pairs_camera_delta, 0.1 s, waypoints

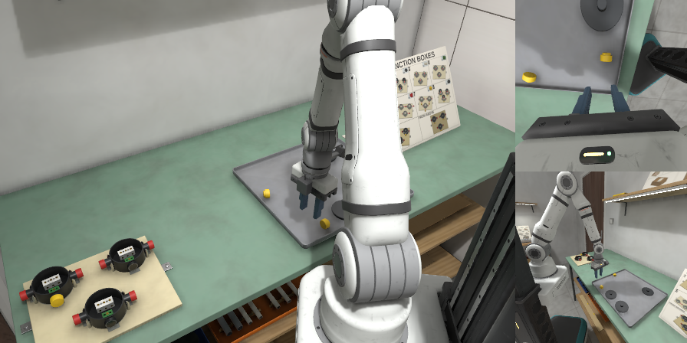R 136 96 1085, -1 80 60, 67 46 -59, 36. Base. Camera 824, 0 -80 -60

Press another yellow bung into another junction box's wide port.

position x=+28 y=+0 z=+15 rotation rx=+0.0 ry=+3.7 rz=+1.9 | base forward=+0 left=+0 turn_left=+0.0
